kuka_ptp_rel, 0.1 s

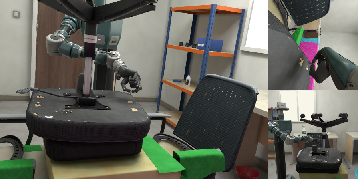R joints 65 -14 -102 88 10 -43 8, 379 406 866, 70 31 -64, -34 94 9, 0, tips 18 35 106, 19 55 108, 7 44 66, -10 42 59, -22 40 54. Torso joints 672. Camera 1526 888 1144, -91 -37 -21, -40 91 11

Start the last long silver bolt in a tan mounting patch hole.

PTP_REL {A1 -0.25, A2 -0.28, A3 -0.16, A4 -1.44, A5 1.56, A6 1.89, A7 -3.61}
